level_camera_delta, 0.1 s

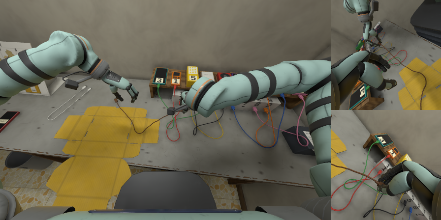R 76 359 267, 0 100 0, -3 0 100, 6, tips 13 29 105, 21 46 106, 5 49 105. L -147 319 285, 0 100 0, -100 0 4, 30, tips 12 -18 104, 20 -61 105, 6 -61 105. Base. Head 0 48. Camera 536, 0 81 59, 100 0 0

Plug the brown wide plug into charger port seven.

R502501502500500500494t503520492i497489495m499492496 L502501503500500500501t500500500i500500500m500500500 B500500500
